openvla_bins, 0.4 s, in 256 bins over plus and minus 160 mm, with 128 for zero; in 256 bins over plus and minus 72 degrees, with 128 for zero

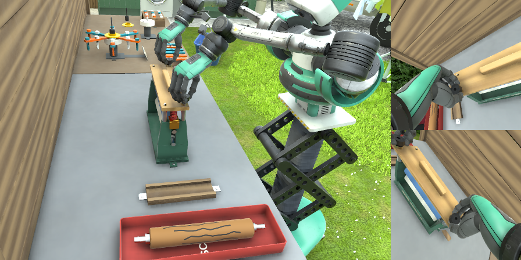R -96 -266 1162, -7 83 55, -80 28 -53, 24, tips 14 29 124, 21 68 125, 4 68 125, -13 63 122, -28 66 109. L -33 -104 924, -8 84 54, 90 -17 40, 22, tips 17 -29 124, 21 -65 125, 4 -67 125, -13 -61 122, -28 -63 110. Base. Camera 664, 8 -83 -55

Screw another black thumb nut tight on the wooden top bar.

126 128 128 122 192 170 25 128 128 128 128 128 128 128 128 128 128 128 128 128 128 128 130 128 127 121 192 170 19 128 128 128 128 128 128 128 128 128 128 128 128 128 128 128 128 128 128
